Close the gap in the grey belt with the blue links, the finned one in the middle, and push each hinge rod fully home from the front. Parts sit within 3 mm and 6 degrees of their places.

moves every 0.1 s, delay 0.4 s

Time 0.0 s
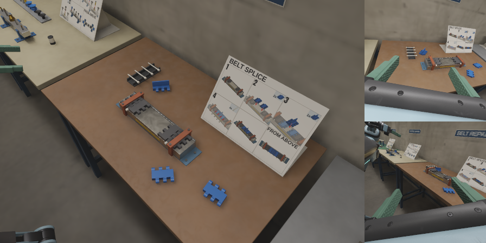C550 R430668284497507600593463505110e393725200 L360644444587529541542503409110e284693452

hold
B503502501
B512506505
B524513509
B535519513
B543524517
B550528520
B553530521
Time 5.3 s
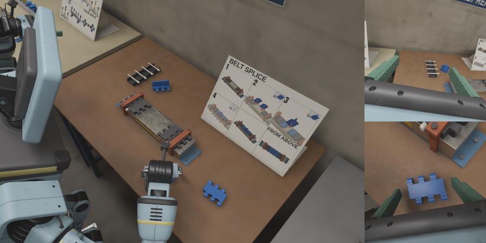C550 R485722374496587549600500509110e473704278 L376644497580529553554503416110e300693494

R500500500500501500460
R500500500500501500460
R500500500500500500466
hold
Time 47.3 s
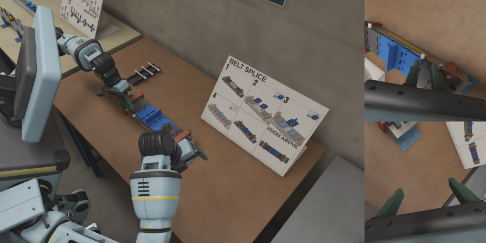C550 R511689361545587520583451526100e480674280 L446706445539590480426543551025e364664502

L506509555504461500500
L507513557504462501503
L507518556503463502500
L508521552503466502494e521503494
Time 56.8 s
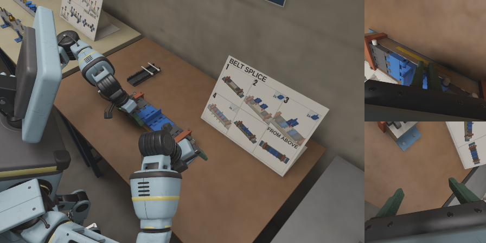C550 R511689361545587520583451526100e480674280 L458716428545588486437542565009e383664494

hold
L497495501
L494488503501499500500
L493481511501493500500
L494478521500485500505
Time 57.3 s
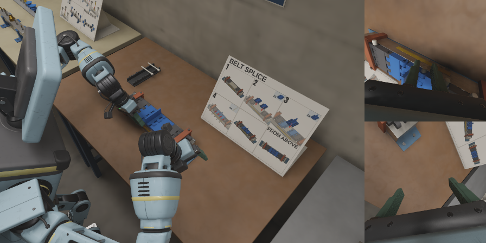C550 R511689361545587520583451526100e480674280 L458716428545588486436542565024e383664494

L498479536501479500500
L503482550502474500497
L507485559502471499500e484490505
L508489562502469499500e488491503
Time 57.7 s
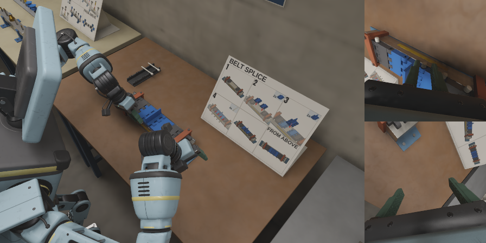C550 R511689361545587520583451526100e480674280 L456712430546588489434542562024e381661495

L507493563502468499500e492495502
L505497563502466499500e495499502
L503503562501466498500e498501501
L503507561500467498500
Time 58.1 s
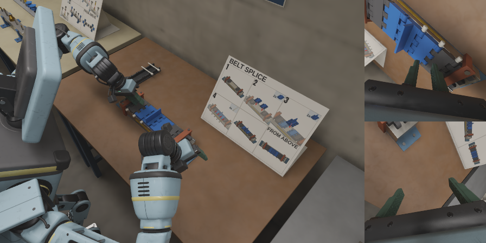C550 R511689361545587520583451526100e480674280 L457704450547588508416541535027e374657497

L502511561500469499500
L502515559499471500500
L503518554499473500500
L504521547499476500500
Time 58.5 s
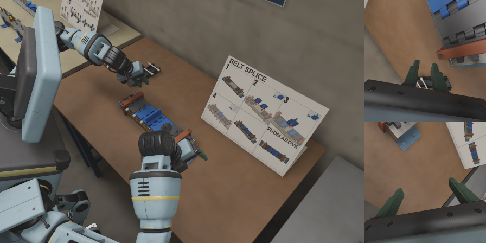C550 R511689360545587520583451526100e480674280 L459702477538587531410543491027e371656498

L504520533499481500500
L504517520500487500500
L503510508500493500500
hold
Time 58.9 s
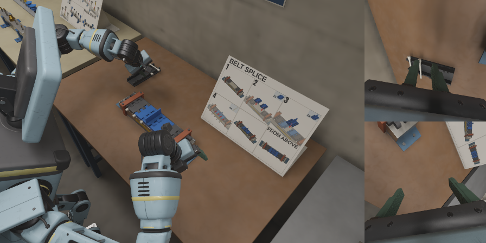C550 R511689361545587520583451526100e480674280 L460708503521587543423543452027e374660498

L501500500
hold
L501501500
L503509502
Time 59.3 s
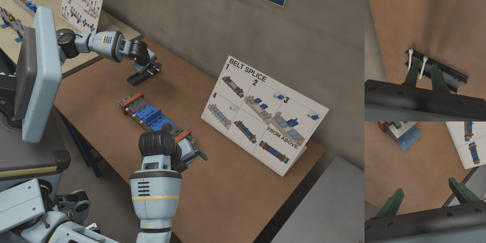C550 R511689361545587520583451526100e480674280 L461715513511588546435542436027e379663496

L506518505501500499500
L507520506
L505516506
L503509503
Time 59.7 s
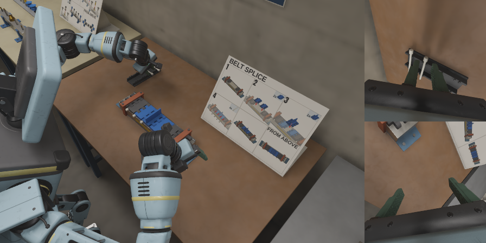C550 R511689361545587520583451526100e480674280 L462715514512588546435542436027e379663496

L501503501
hold
L500500500500500500474
hold
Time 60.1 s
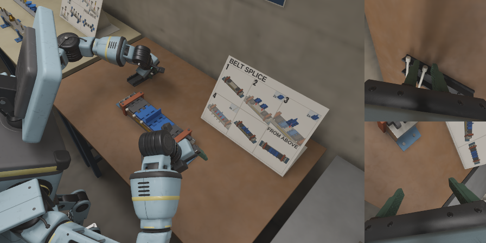C550 R511689361545587520583451526100e480674280 L464723516512588547436543437027e381667496

hold
hold
hold
hold
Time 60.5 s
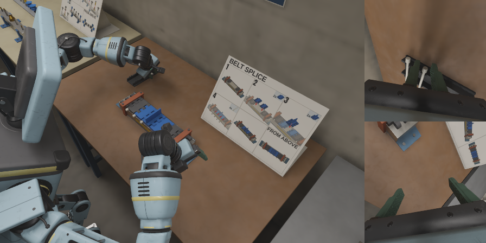C550 R511689361545587520583451526100e480674280 L464723516512588547436543437017e381668496

L500494500
L500487498500501500500
L500479491502509502500e496486501
L500474481505517503500
L496473464504524503500
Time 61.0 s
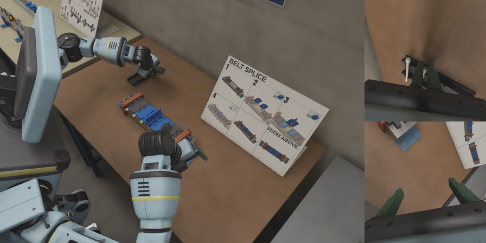C550 R511689361545587520583451526100e480674280 L464723516512588547436543437010e381667496

L492477450501527503500
L489480442498527501500
L486483439496526500500
L484486437495525499500e485492504
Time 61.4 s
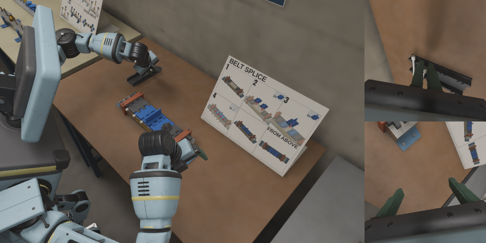C550 R511689361545587520583451526100e480674280 L464713510518586548424544451010e379662496

L484488436494524498500e487492503
L484491436493523498500
L484493435493522497500
L486497435494521496500
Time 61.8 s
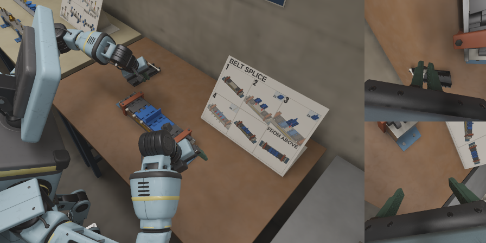C550 R511689361545587520583451526100e480674280 L459705485535587535411542484010e372658499

L487499433495521496500
L490502433496521497500e517498493
L492505433497520497500e525497488
L495510434499519498500e534499483
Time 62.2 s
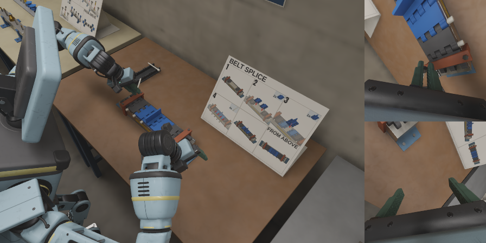C550 R511689361545587520583451526100e480674280 L452701457547587514412546511010e368656500

L499515436502519499500e541500478
L503520442504519500500e543500472
L507524451506518501500e541503470
L509522469507515502500e531507476
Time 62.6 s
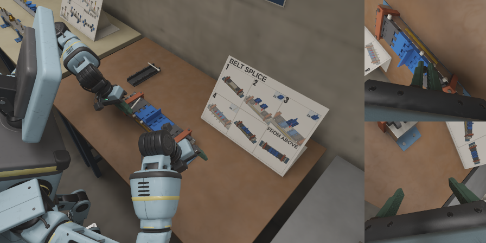C550 R511689361545587520583451526100e480674280 L448703428553585495421551534010e375655496

L508518486507511502500e518506486
L505510496504506501500
hold
hold
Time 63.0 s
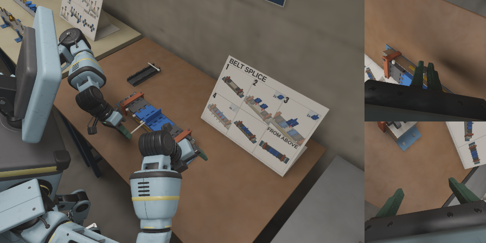C550 R511689360545587520583451526100e480674280 L449712405549586487433547558010e393656485

L500500501
hold
hold
L500501501
L501502502
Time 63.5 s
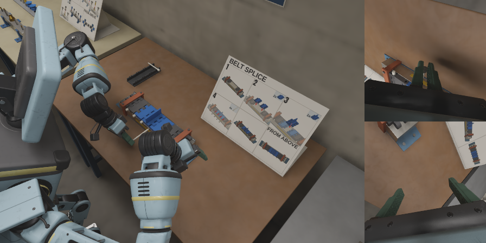C550 R511689361545587520583451526100e480674280 L451715403547587488437543565010e398657481

L502503504
L502502504
L502501502
L502500502
L503500503
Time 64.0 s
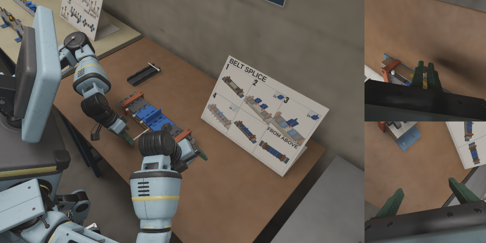C550 R511689361545587520583451526100e480674280 L452716404547587488437543565010e398658481

L504500504
L504500504
L504500504
L504500504
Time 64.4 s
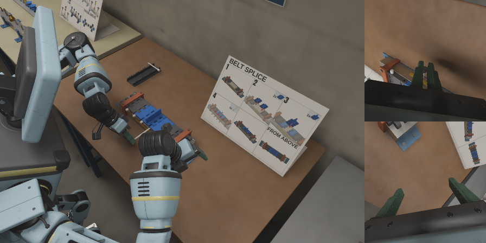C550 R511689360545587520583451526100e480674280 L453716405547587488437543565010e397658482

hold
hold
hold
L505500505
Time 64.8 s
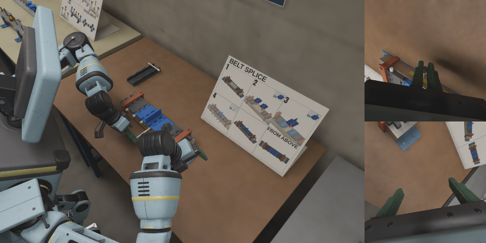C550 R511689361545587520583451526100e480674280 L454716407547588488437543565010e397659483

L510500510
L513500513
L514500515
L514500515
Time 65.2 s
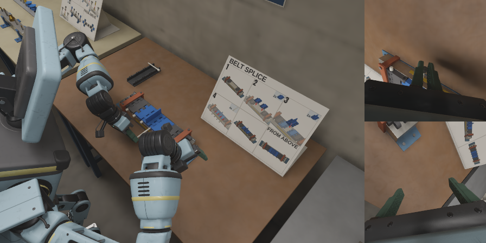C550 R511689361545587520583451526100e480674280 L455716408547587488437543565010e397659483

L515500514
L514500513
L512500512
L509500510
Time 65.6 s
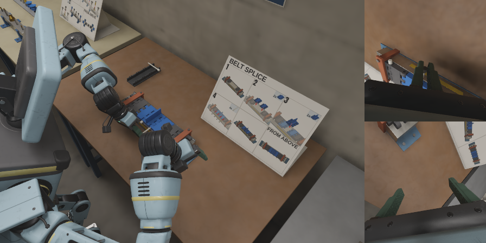C550 R511689361545587520583451526100e480674280 L461716413547587488437543565010e395660485

L506500506500500501500
L503500503
hold
hold
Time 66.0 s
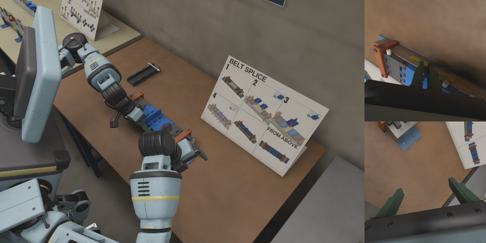C550 R511689361545587520583451526100e480674280 L466716419547587488437543565010e394661486

L501500501500500500500
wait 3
L500500500
hold
hold
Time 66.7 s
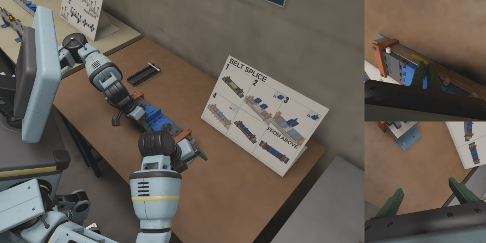C550 R511689360545587520583451526100e480674280 L467716419546588487437542565010e394662486

hold
L500500500500500500515
hold
hold
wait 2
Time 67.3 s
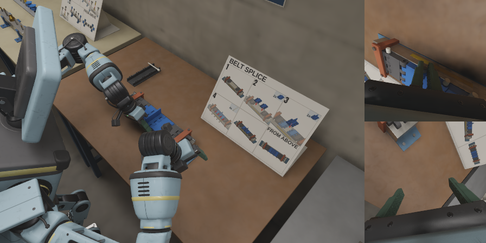C550 R511689361545587520583451526100e480674280 L467716419546588487437542565010e394662486

L498496501
L495489503500499499500
L495479507500494499500
L496471513499486499505
L502469527499479499500
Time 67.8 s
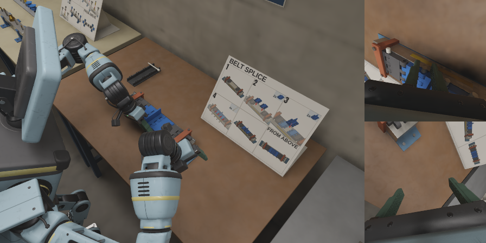C550 R511689361545587520583451526100e480674280 L467716419546588487437542565025e394662486

L510473545500473499500
L512484558501471499497e487487505
L509495564503472499500
L505504565503473500500
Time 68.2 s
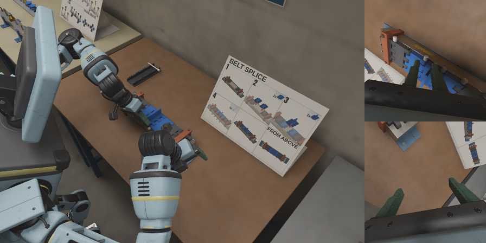C550 R511689360545587520583451526100e480674280 L465706424549587493429544555029e391657487

L502509565502474500500
L500512565502476500500
L498513564502477500500
L498512563502477500500e492505506
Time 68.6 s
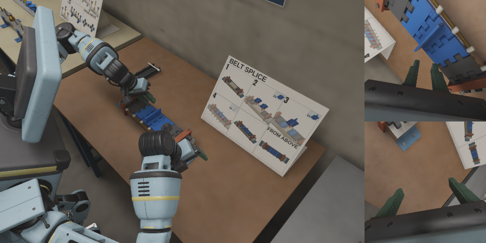C550 R511689361545587520583451526100e480674280 L469701449548586516413544523027e385653490

L497512563501477500500e493505505
L498510563500476500500e498508503
L499510562499476499500e502508501
L501508560499476499500
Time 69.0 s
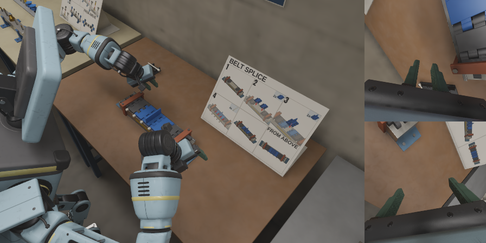C550 R511689361545587520583451526100e480674280 L469706477538586534410543491027e380656494

L502509556498476499500
L503509543498480499500
L504511527498484500500
L504508512499490500500
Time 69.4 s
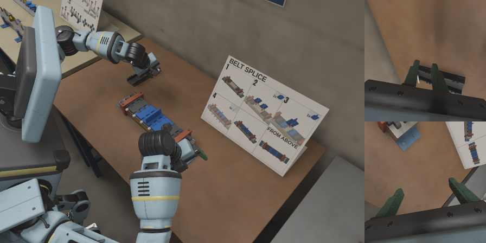C550 R511689361545587520583451526100e480674280 L468710504525586544420544459027e379659495

L503503503
L501500500
hold
hold
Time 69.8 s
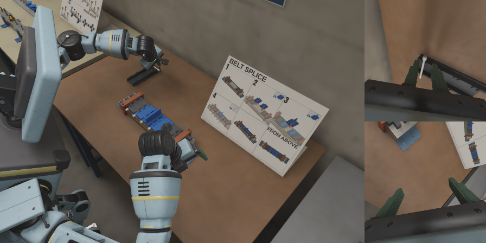C550 R511689361545587520583451526100e480674280 L469715521511588546435542437027e385663492

L502506502
L505516506
L507520507
L506518505
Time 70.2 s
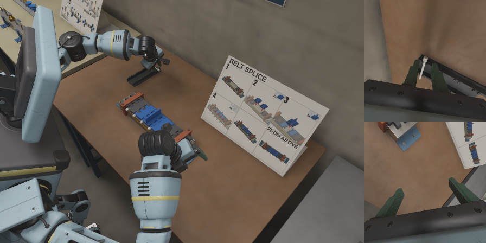C550 R511689361545587520583451526100e480674280 L470715521511588547435542436027e387663492

L504511503
L501504501501499500500
hold
L500500500500500500474
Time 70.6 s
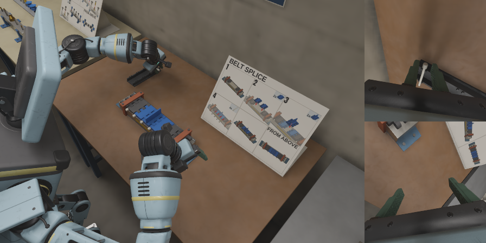C550 R511689361545587520583451526100e480674280 L472721524511588547435542436027e389667491

hold
L500500500
hold
hold
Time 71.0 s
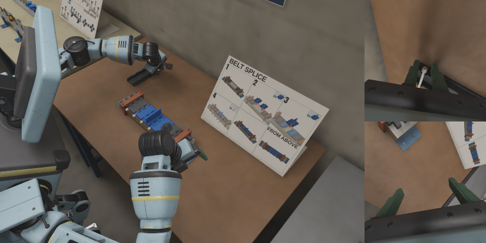C550 R511689361545587520583451526100e480674280 L472723524511587548436543436025e390668490

hold
L500494500
L500487499500501500500
L499482490502506500500
L498481479503512500500
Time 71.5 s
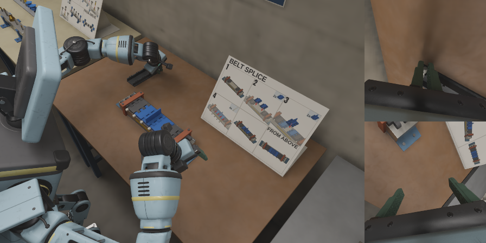C550 R511689361545587520583451526100e480674280 L472723524511587547436542436010e390668490

L497481464503517501500
L496484452503519501500
L497485444502519501500
L498485442501519501500e495486500
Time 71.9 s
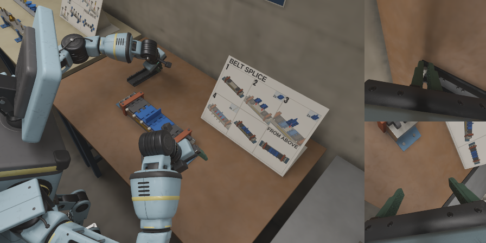C550 R511689361545587520583451526100e480674280 L472717521514587548432544441009e389666491

L500486441500519501500e500487497
L501487440499519501500e503488495
L502486440498519501500
L502486439497520500500
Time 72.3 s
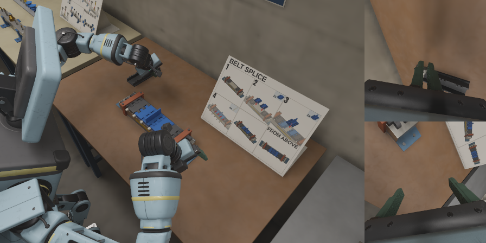C550 R511689361545587520583451526100e480674280 L471710500527585546418545464010e382660494

L503487439496520499500
L503488439496520499500
L502489439496520499500
L500490438496521499500e512493489
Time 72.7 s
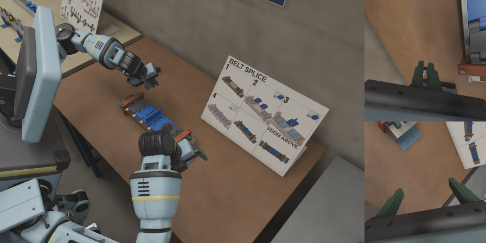C550 R511689361545587520583451526100e480674280 L471704474538585536411544489010e383655492

L498494437496520498500
L495497437495520498500
L492503439496519498500
L489508441497518499500
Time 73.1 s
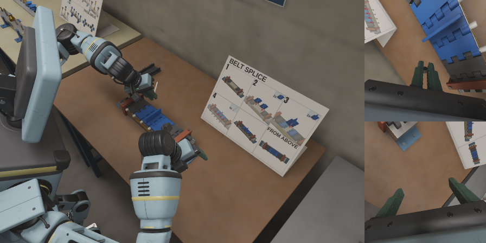C550 R511689361545587520583451526100e480674280 L472699447547586518412546513010e387653489

L485515443499517500500e518503484
L482521446501516500500
L482526453503515501500
L484529463505513502500
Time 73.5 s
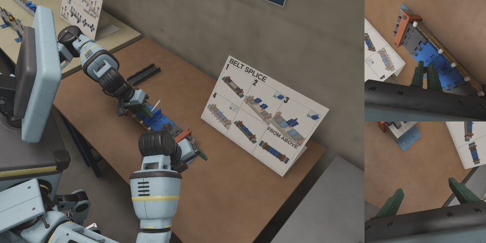C550 R511689361545587520583451526100e480674280 L469699420552585499421549536010e394652483

L490525478505511502500
L496520491505509501500
L500511498503505501500
hold
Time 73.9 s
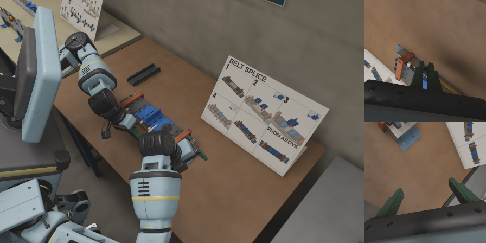C550 R511689360545587520583451526100e480674280 L462708399550586489431547555009e402654476

hold
hold
L500501501
L501503503
